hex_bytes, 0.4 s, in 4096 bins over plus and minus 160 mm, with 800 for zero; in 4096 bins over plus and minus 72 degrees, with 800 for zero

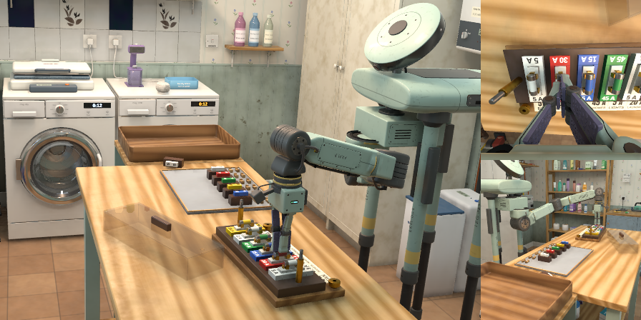R 134 615 1402, 1 100 0, -38 0 93, 0. Base. Camera 708, 2 28 96, 100 -6 0

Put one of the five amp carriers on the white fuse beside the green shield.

7F792E6057CC7D77B3A21800800800
